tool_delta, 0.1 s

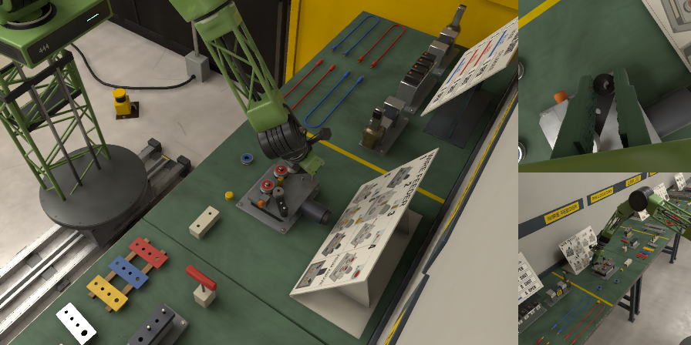R 170 923 784, 46 82 34, 60 0 -80, 19. Base. Camera 1040, 1 77 63, 100 -1 0

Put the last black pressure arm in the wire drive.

R497500502500500500481 B500500500
